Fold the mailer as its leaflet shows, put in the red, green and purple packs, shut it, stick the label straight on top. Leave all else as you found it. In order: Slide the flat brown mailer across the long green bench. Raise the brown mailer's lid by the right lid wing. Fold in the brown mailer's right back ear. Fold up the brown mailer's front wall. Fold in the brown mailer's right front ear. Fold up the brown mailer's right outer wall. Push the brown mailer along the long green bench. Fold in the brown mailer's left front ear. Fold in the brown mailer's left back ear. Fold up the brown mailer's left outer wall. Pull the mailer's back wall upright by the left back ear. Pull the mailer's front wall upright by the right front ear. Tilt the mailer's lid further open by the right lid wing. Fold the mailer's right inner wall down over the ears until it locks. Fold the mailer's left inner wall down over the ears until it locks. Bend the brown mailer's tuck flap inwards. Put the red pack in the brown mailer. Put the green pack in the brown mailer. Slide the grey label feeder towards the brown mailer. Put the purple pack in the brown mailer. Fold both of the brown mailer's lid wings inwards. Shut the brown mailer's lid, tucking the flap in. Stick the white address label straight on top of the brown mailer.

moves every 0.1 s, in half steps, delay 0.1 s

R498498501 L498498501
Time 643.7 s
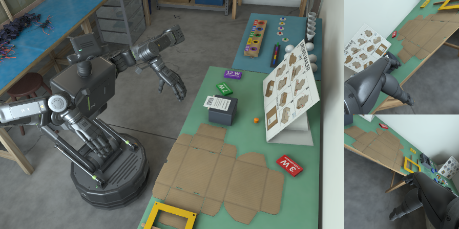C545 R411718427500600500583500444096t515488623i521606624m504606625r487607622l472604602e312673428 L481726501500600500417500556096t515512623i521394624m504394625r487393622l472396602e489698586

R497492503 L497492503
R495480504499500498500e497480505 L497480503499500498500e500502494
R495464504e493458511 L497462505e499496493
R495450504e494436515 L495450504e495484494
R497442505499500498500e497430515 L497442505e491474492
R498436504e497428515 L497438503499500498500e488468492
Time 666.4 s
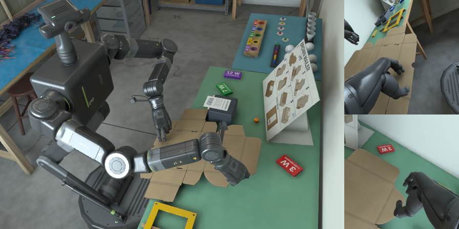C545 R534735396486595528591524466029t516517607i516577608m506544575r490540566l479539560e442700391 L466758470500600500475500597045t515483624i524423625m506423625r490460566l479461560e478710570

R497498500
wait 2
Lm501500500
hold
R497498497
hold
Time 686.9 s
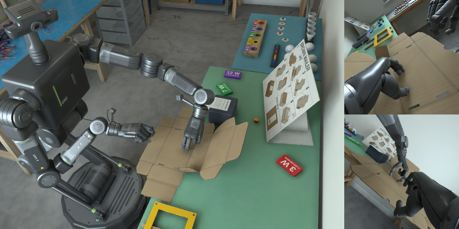C545 R454749456557582493581443490028t516517607i516577607m506543574r490540566l479539560e346756423 L498755453485599505535501594045t514484624i524423625m506425624r490460566l479461560e463698523

Lm498493504
hold
Lm498492503
R503504497 Lm498492503
R500522497e496498480
R499544496500498500500e492496462 Lm498492503
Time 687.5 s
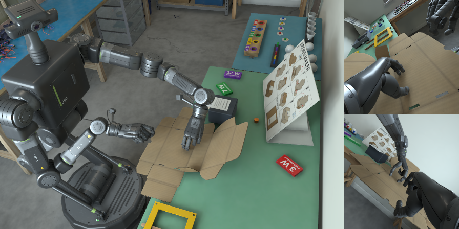C545 R455749455557582493581443490028t516517607i516577607m506543574r490540566l479539560e346756423 L498755453485599505535501594045t514483625i524423625m506425625r490460566l479461560e463698524

R502558493e487494463 Lm498491503
R506562492e485496479 Lt503498499
R516550491
R525534489 Lm498491503
R531506487
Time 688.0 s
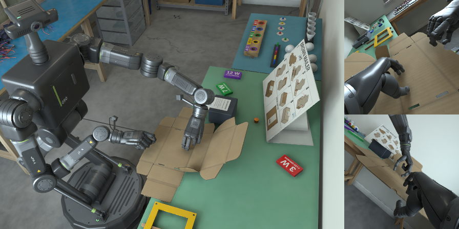C545 R455761454557582494581443491028t516517607i516577607m506543574r490540566l479539560e344755417 L498755453484599504535501594043t516482624i524423625m506425625r490460566l479461560e463698524

R529486488 L503524503506498500500m498490503
R522468492 Lt500501500m498489503
R516456494 Lt499501500m498489504
R515450493
R519448492 Lt499502500m498488504
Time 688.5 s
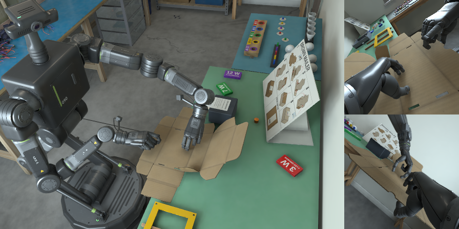C545 R460757452557582493581443491029t516516607i516577607m506543574r490540566l479539560e349755417 L498755453484599504535502594043t517481624i524423625m506425624r490460566l479461560e463698524

R527452488t500501500e545492488 Lt498502501
R535454486e556486473 Lm498488504
R544460481t499502499e564480461 Lt497502501
R552468477t498503499e562480468 Lt497503501m500490503
R559480476 Lm500490503
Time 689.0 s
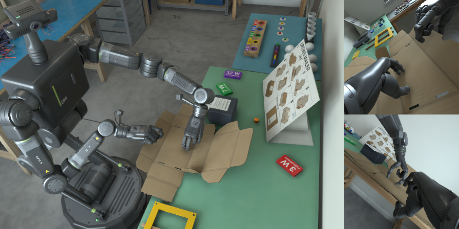C545 R464747451557582494581443491030t517515607i516577607m506543574r490540566l479539560e360753413 L498754453485599505535501594044t517482624i524423625m505422626r490460566l479461560e463697523

R559488476 L501530507t497503500
R557494478t498503499 Lm500489503
R554502478t498503499 Lm500490503
R550510479 Lt497503500
R544514481 Lt499501500m500491503
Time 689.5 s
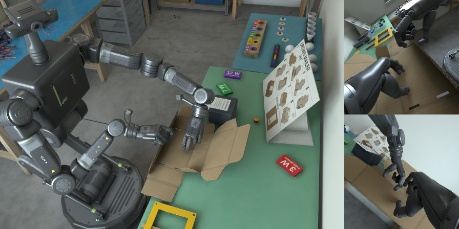C545 R477743446557582494582443491028t516517607i516577607m506543574r490540566l479539560e370749410 L498755453485599504535502594046t514484625i524423625m506422625r490460566l479461560e463698524

R532514486 Lm500491503
R518510490
R505500496 Lm500492503
R490494501 Lt500499500
R477490507t499500499
